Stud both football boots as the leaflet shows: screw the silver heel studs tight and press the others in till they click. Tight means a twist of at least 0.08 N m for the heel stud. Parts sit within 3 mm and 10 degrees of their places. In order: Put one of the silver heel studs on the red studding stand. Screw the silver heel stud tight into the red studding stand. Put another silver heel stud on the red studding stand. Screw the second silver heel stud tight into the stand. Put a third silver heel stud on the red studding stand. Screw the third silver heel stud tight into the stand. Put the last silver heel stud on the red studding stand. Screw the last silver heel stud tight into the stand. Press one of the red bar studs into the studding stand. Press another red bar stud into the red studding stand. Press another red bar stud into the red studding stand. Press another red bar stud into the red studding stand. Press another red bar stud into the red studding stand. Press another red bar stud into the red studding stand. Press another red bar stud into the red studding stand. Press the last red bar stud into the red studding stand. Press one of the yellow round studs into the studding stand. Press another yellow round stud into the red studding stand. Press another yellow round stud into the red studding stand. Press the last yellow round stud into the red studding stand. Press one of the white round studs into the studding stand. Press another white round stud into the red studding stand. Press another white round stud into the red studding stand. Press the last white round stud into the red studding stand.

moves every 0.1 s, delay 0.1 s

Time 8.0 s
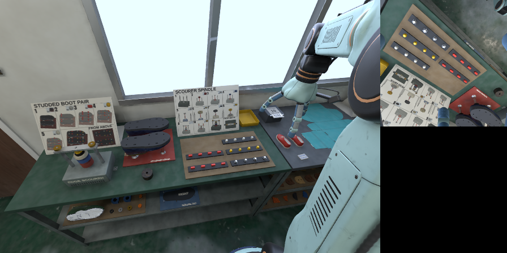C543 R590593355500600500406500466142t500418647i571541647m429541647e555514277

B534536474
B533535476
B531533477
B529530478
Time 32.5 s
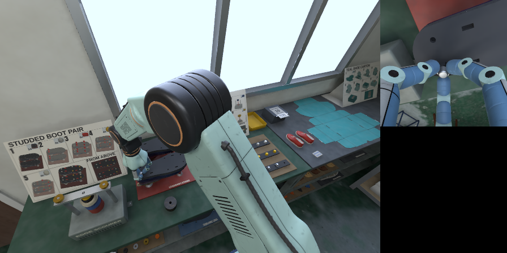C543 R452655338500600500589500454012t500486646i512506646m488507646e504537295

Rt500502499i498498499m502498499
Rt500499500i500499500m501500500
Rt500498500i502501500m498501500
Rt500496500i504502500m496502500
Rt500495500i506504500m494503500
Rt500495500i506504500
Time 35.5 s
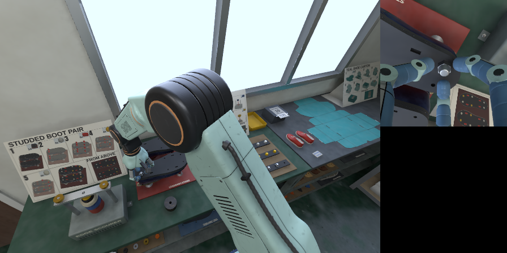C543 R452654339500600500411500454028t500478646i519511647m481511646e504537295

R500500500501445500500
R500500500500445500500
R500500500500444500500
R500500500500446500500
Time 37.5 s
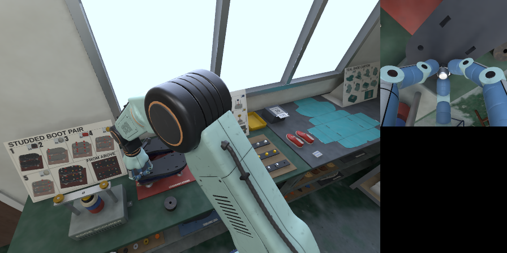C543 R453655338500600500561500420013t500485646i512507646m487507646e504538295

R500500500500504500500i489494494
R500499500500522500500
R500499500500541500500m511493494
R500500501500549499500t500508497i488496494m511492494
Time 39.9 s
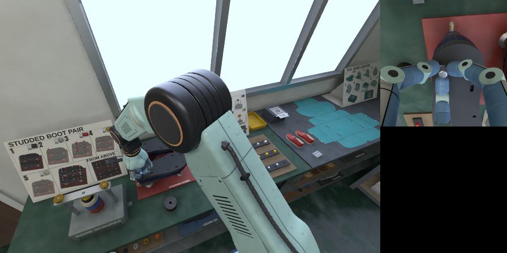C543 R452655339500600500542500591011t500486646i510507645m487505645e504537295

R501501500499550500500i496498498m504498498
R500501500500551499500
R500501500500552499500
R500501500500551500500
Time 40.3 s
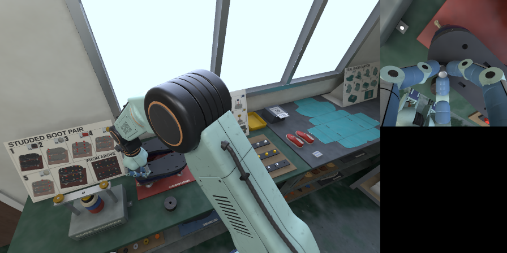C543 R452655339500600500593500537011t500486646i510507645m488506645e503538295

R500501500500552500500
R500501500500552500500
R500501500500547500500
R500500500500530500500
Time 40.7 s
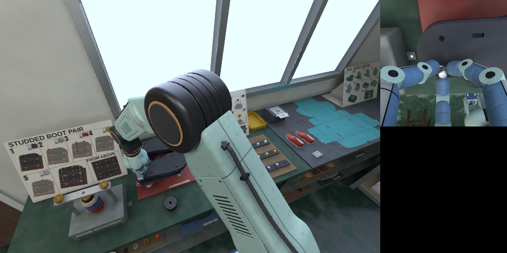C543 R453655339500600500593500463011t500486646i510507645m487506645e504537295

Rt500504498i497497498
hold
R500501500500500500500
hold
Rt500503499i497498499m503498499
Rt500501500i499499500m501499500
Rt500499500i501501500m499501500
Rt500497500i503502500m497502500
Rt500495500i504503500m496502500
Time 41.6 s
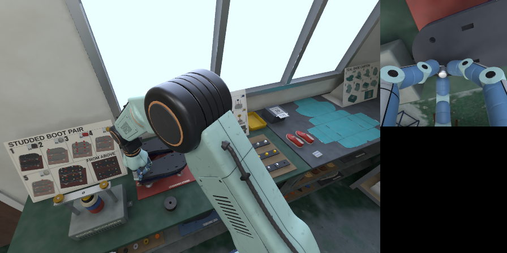C543 R453655338500600500589500454014t500484646i512507645m486507646e504537295

Rt500496500i504502500
Rt500497500i504502500m497502500
Rt500498500m498502500
R500499500500496500500i503501501m498502501
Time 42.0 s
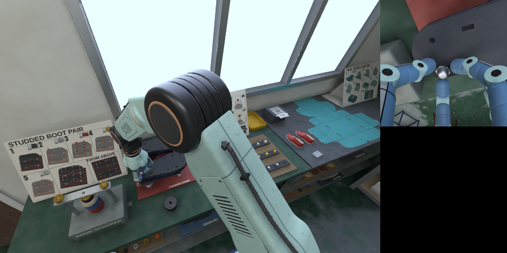C543 R453655338500600500589500454023t500480646i516510645m482509646e504538295

R499499500500477500500t500499501
R499499500500457500500t500499501i502501501
R500499500500448500500m500501500
R500499500500448500500
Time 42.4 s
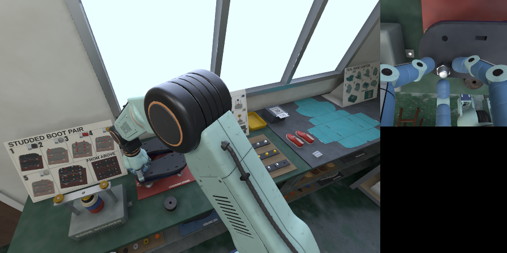C543 R452655338500600500600500507027t500479647i518511646m481510647e504537295

R500500500500447500500
R500501500500446500500
R500500501500446501500
R500500500500446501500
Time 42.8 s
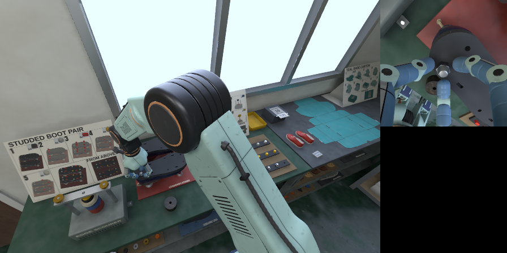C543 R452655339500600500564500577027t500479647i519511646m481511647e504537295

R500500500500446500500
R500500500500447500500
R500500500500446500500
R500500500501445500500
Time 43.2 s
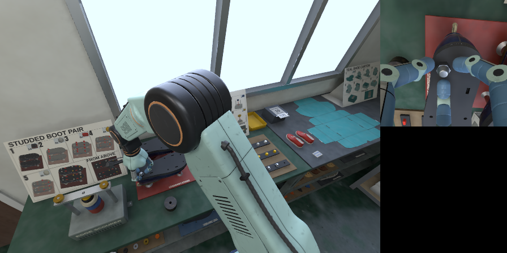C543 R452655338500600500487500599027t500479647i519511646m482511647e504538295

R500502500500447500500
R500503500500451500500
R500503500500469500500
R500501500
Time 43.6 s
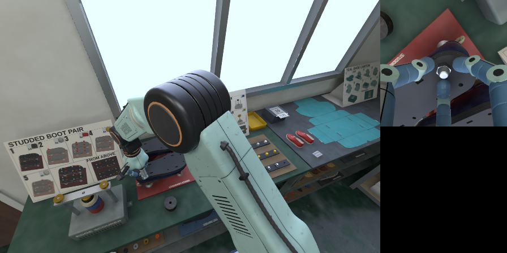C543 R452656339500600500428500570027t500479647i518511646m482511646e503538295

hold
hold
Rt500506500i496497500m504498500
hold
Rt500501499m504498500
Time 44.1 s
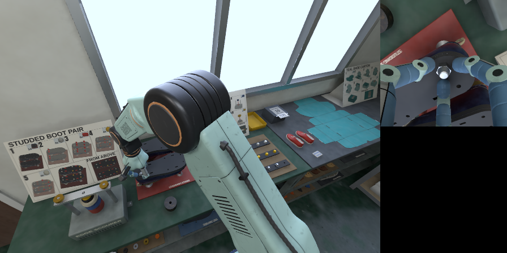C543 R452656338500600500428500569022t500480648i516509646m484509646e503538295

Rt500500499i496498500m504498500
Ri496498500m504498500
Ri496498500m504498500
Ri499500500m500499500
Rt500511495i488493493m512493493
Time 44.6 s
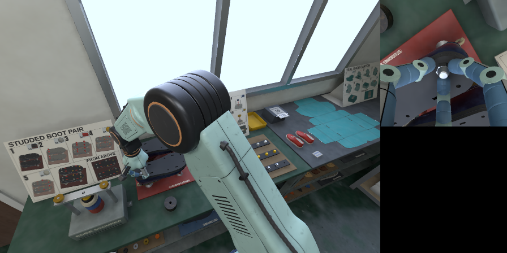C543 R452655339500600500428500569018t500480647i513507647m487507647e503538295

Rt500520490i476487484m523487484
Rt500525485i469483475m530483475
Rt500521487
Rt500518490i473485479m526485480
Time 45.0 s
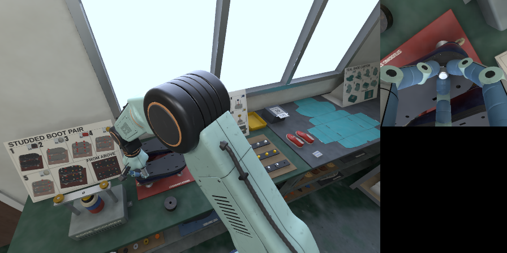C543 R452656339500600500428500569010t500486644i512506646m489506645e503538295

R501500500500512500500t500512494i478488485m521488486
R501500500500533500500
R501500500500548500500t500514493i476488483m522487484
R501500500500553500500t500517490i474486480m525486481
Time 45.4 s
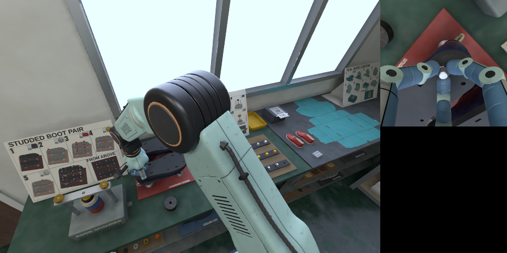C543 R452656339500600500463500593011t500486644i512506646m489506645e503538295

R500500500500553500500t500519489i471485477m527485478
R500500500500554500500t500520488i470484476m529484477
R500500500500553500500
R500500500500553500500
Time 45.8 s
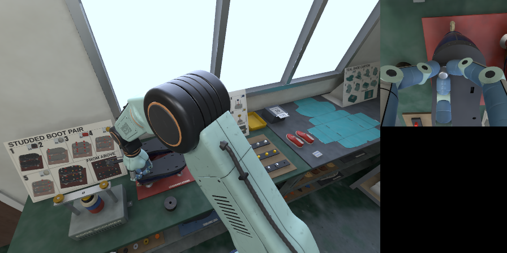C543 R453656339500600500542500591010t500486644i512505645m490507645e503538295

R500500500500552500500t500515492i475489483m522487484
R499500500500553500500i473490482m521485483
R499500501500542500500t500518490i469490479m523483481
R499500502500521500500t500520488i465490475m523479478
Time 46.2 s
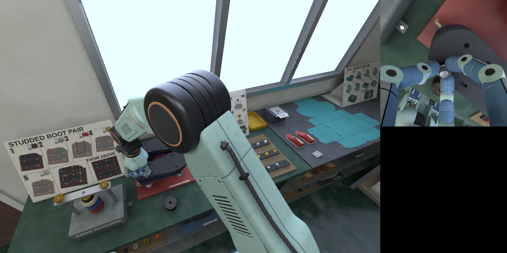C543 R452655339500600500591500541010t500487644i514501645m494511645e503538295

Rt500518489i466492476m522476478
Rt500516491i470496480m520476479
Rt500517490i469496479m521475478
Rt500509496i484495491m513489491
Rt500500499i500499500m501500500
Rt500498500i502501500m498501500
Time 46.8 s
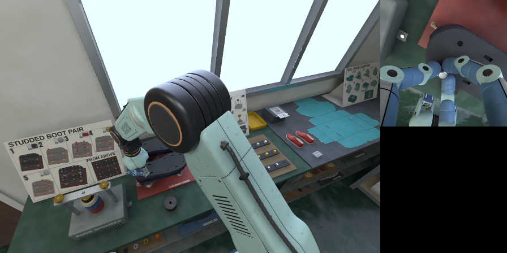C543 R452655339500600500593500536010t500487644i513500645m494511645e503538295

Rt500496500i503503500m496502500
Ri502503500m496501500
hold
Rt500499500i501502500
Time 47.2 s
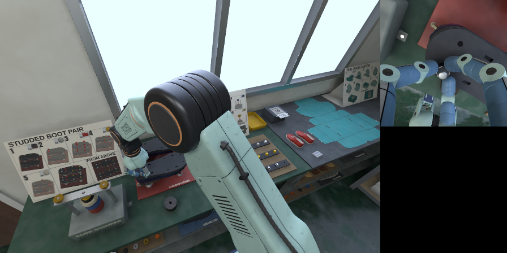C543 R452656339500600500593500536017t500483644i516502645m489513645e503538295

hold
Rt500501500
Rt500502500
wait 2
R503486500500499500500t500497503i501507502m494497501
R509474501500497500500t500496503
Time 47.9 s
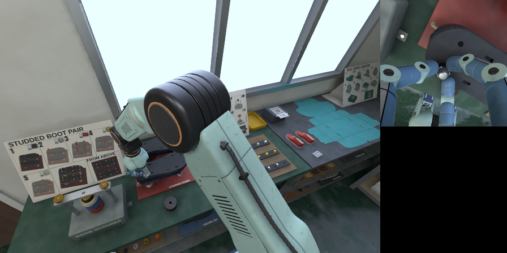C543 R453653338500600500593500537018t500483645i516504645m488512645e505537294

R530478505500490500500
R551489509500483500500
R562495512500479500500
R563498512500478500500
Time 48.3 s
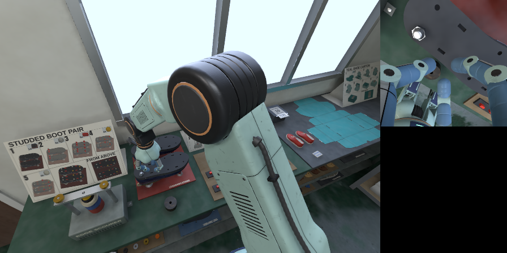C543 R472647342499600500583501556023t500480647i517510646m483510646e516528292

R564499511500478499500
R563499511500478499500
R565499512500478499500
R565500512500478499500
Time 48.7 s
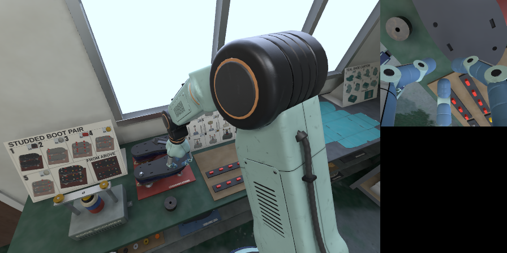C543 R500646347499600500559501581023t500480647i517510646m483510646e530523292

R564501511500478499500
R564504511501478499500
R562508512501478499500
R563511512500477499500
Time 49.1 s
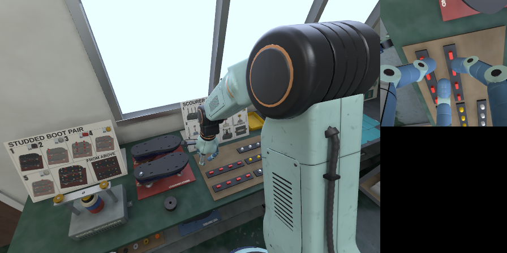C543 R528648351499600500529500596023t500480647i517510646m483510646e540522294

R563514512500478499500
R563517511500478499500
R562518511501478499500
R563517512501478499500
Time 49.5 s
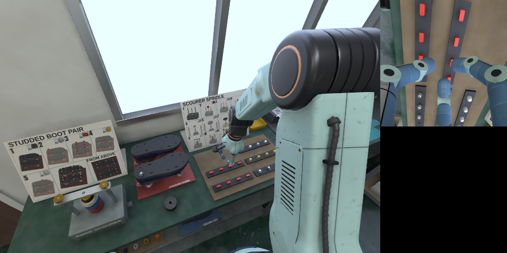C543 R556655356499600500495500600023t500480647i517510646m483510646e551525301

R563517512500478499500
R562518512500478499500
R563518511501477499500
R562518511501478499500
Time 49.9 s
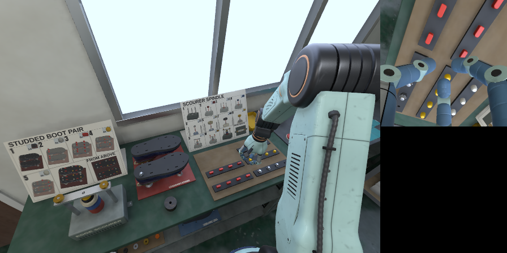C543 R583662360499600500462500593023t500480647i517510646m483510646e565533308

R562517512501478498500
R563518512501478498500
R562518511500478499500
R557518511500479499500
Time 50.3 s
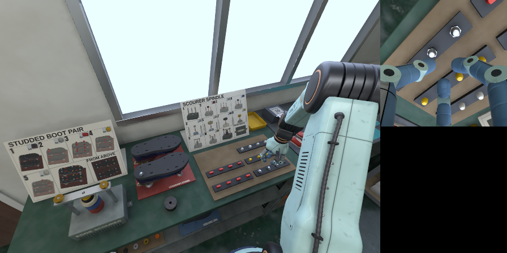C543 R610669365499600499434500575023t500480647i517510646m483510646e580543314

R541523508501486499500
R521525504501493499500
R509517503
hold
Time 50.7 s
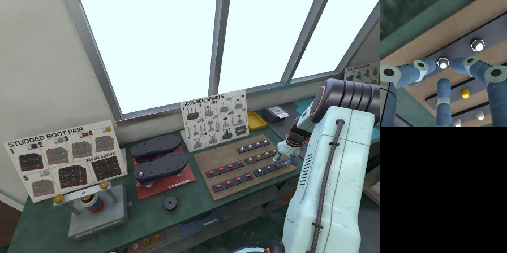C543 R622678367499600500424500565023t500480647i517510646m483510646e588553318

hold
R499500500
R499502500
R499508500
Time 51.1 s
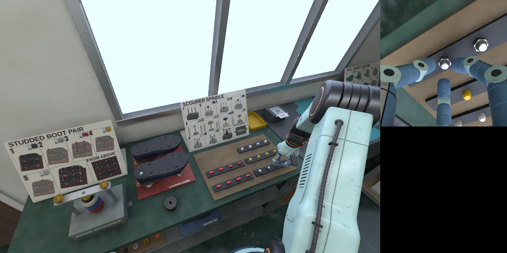C543 R622679367500600500424500565023t500480647i517510646m483510646e588553318

R499514501
R500514501
R500510500
R500505500
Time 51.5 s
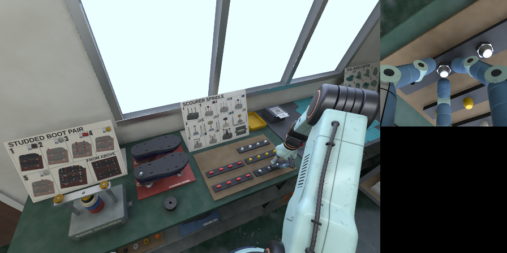C543 R622684367500600500424500565023t500480647i517510646m483510646e589556320

hold
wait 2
Rt500506499i496498500m503498500
hold
Rt500501499i496498500m503498500
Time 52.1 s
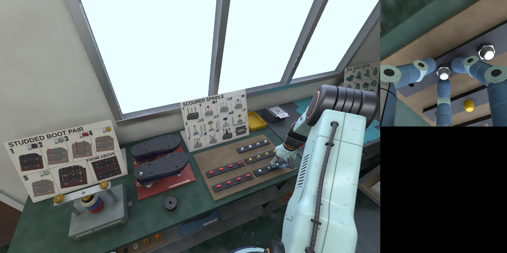C543 R622684367500600500424500565021t500481647i516509647m484509646e589556320

Rt500500499i496497500m504498500
Ri496497500m504498500
Rt500501500i499499500m501499500
Rt500504499i495498497m504497497
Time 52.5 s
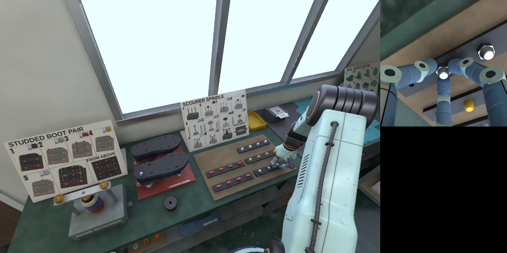C543 R622684367500600500424500565016t500482646i513506647m487508647e589556320

Rt500508497i491496494m508495495
Rt500508496i489495493m510495494
hold
R500497500t500506497i491495495
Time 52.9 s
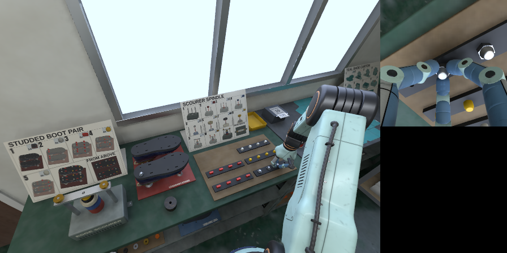C543 R622684367500600500424500565012t500485645i511506645m487506646e589557320

R500493500
R499485499500499500500
R496476499500498500500i491496495
R486472499500493500500
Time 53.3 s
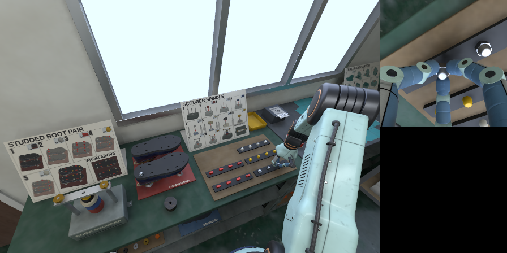C543 R622680367500600500423500564012t500485645i512506645m488506646e588552318

R470475497500485500500
R458481495500480500500
R454485495499479500500
R453486495499478500500
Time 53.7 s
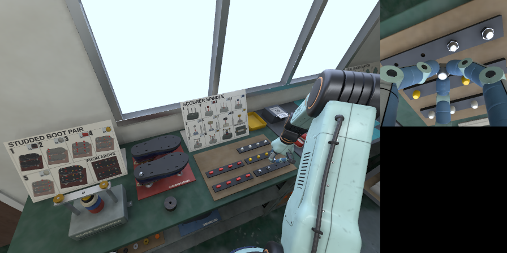C543 R608670365500600501411500545012t500485645i512506645m488506646e577542314

R453487494500477501500
R453487494500477501500
R453487494499478500500
R453486494499478500500
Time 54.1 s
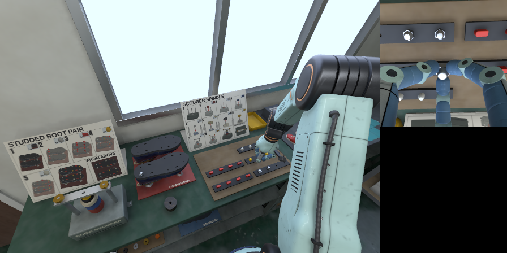C543 R587664363500600500401500512012t500485645i512506645m488506646e565534310

R453486495500478501500
R453487494500477501500
R453487494499477501500
R453486495499478501500
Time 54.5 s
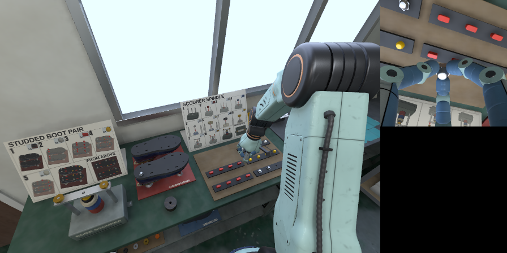C543 R566658361501600500403501477012t500485645i512506645m488506646e554528305

R453487494500478501500
R454487494500478501500
R453486495500478501500
R452487494500477500500
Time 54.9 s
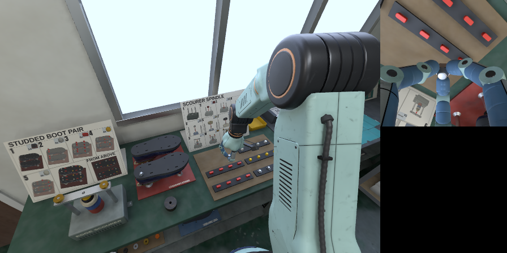C543 R546652358500600500416500446012t500485645i512506645m488506646e546525299

R452488494500477500500
R453490494499478501500
R452491494499477501500
R452494495500477501500i491497496m510496495
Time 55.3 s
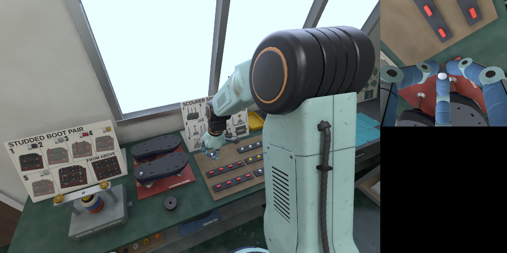C543 R525647356501600500439500421012t500485645i512506645m488506646e538523296

R450497494500477501500
R451499494500478501500
R451499494500478501500
R451500494500477501500
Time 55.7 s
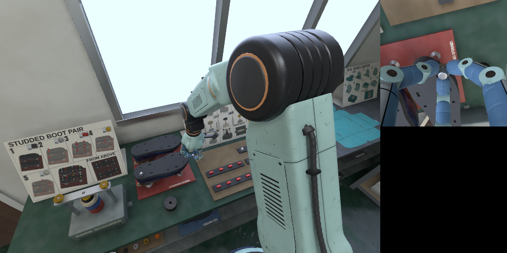C543 R503646353501600500470500405012t500485645i512506646m488507646e529525295

R451500494500477501500
R451500494500478501500
R452500494500478501500
R451500494500477500500
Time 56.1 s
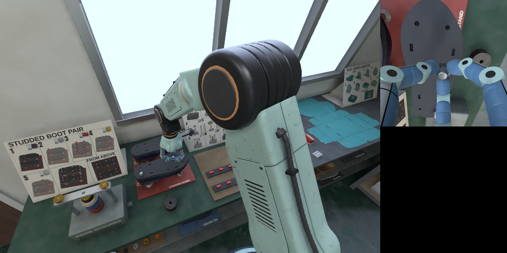C543 R482645351500600500504500400012t500485645i512506646m488507646e519529296

R451500494500478501500
R451500494500478501500
R452500494500478501500
R459505495500481501500
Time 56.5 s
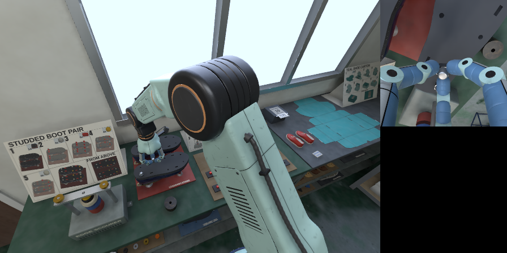C543 R460645349500600500538500407012t500485645i512506646m488507646e508536296

R471513496500486501500
R484513498500492500500
R494506500
R499502500500500501500
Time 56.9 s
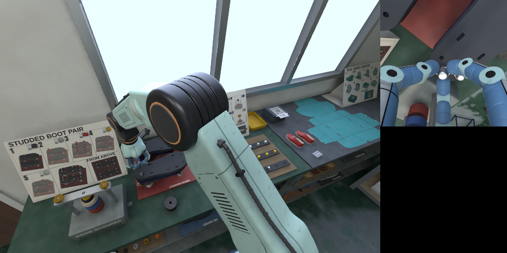C543 R449650347501600500554500416012t500485645i512506646m488507646e502541298

R500500500
hold
hold
R501506502
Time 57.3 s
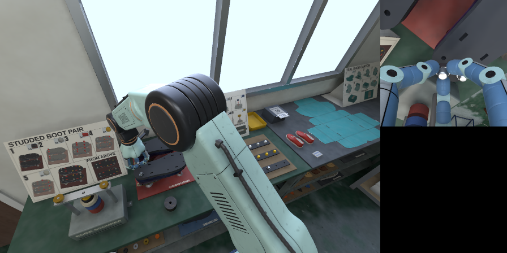C543 R449650347500600500554500416012t500485645i512506646m488507646e503541298

R502512503
R502511502
R501508500
R500505500
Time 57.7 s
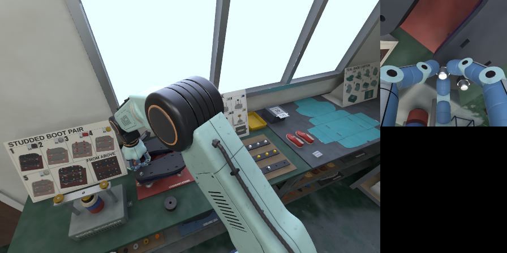C543 R449654348500600500554500416012t500485645i512506646m488507646e502542299

R500504500
hold
Rt500505498m511496494
hold
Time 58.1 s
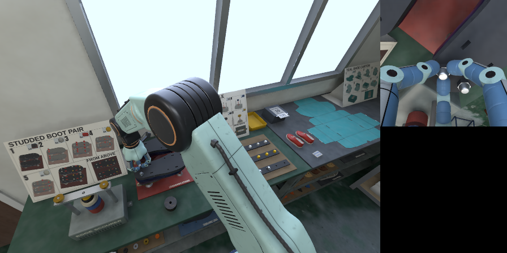C543 R449655348500600500554500416012t500486645i511507646m488507646e501543300

hold
R500500500500523500500
R500500500500546500500
R500500501500554500500
R500500501500554500500
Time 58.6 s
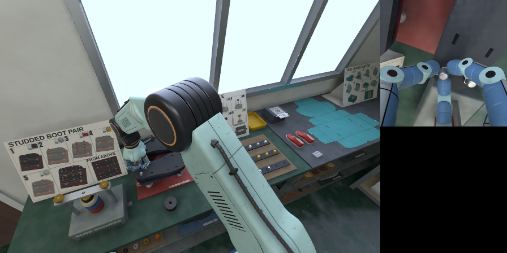C543 R449655348500600500502500400012t500486645i512506646m488508645e501543299

R500500500499554500500i490496495m510494494
R501500500499555500500
R501501501499555499500
R500500501500554499500
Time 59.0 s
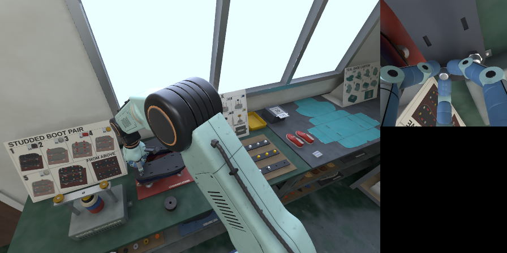C543 R449655348500600500428500431012t500486645i512507646m488509645e501543300

R500500501500555500500i489496494
R500500501500554500500i489496495
R500500501500554500500t500504498i489497495m509493495
R500500501500555500500
